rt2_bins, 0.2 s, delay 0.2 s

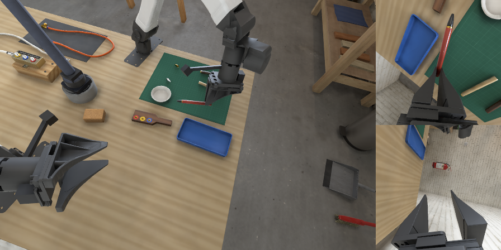R 297 -181 186, 82 54 -20, -2 37 93, 55. L 413 147 60, 11 -32 -94, -50 80 -33, 10. Camera 491 -244 585, -15 46 -87, 89 45 8

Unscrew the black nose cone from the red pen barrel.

0 127 141 127 104 116 138 123 128 103 138 114 140 140 238
